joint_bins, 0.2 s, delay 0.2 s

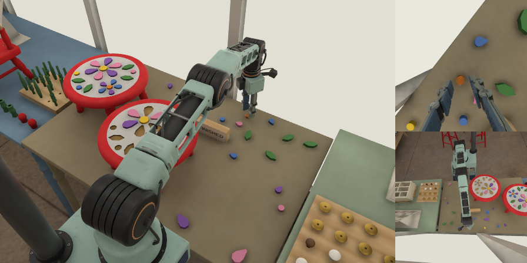R joints -5 79 2 32 -4 67 42, 743 61 47, 6 -3 -100, -57 -82 -1, 37. Torso joints 322. Base. Camera -148 -296 917, 57 38 -73, 55 -83 -1

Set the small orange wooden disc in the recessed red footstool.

128 127 128 129 128 127 128 68 128 128 128 128
